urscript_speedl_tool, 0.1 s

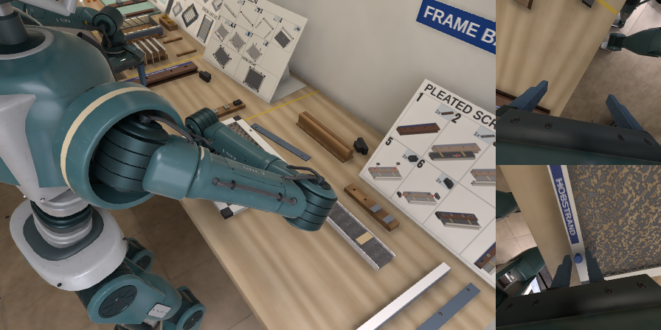R -94 698 620, 2 100 -1, 84 -1 54, 26. L -366 596 932, -1 100 0, -67 0 -74, 110. Base. Camera 1577, 0 70 71, 100 -1 0

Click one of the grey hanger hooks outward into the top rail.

speedl(in_tool([-0.003, 0.002, -0.095, 0.02, 0.01, 0.08]), a=5) # right
rq_move(185) # right
speedl(in_tool([0.000, 0.000, 0.000, 0.00, 0.00, 0.00]), a=5) # left
rq_move(0) # left
set_base([0.000, 0.000, 0.00])
